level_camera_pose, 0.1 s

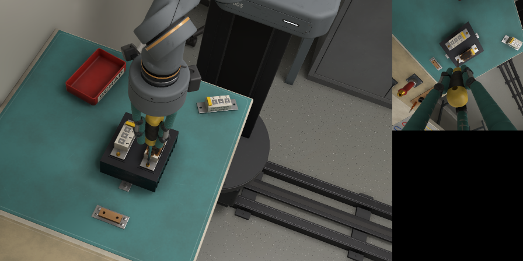R 35 880 560, 0 100 1, 18 -1 98, 28. Base. Camera 1915, 11 83 55, 99 -14 0
R509720390500600501518499598028 B500500500

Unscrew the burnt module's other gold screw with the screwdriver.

R509720390500600501489499599020
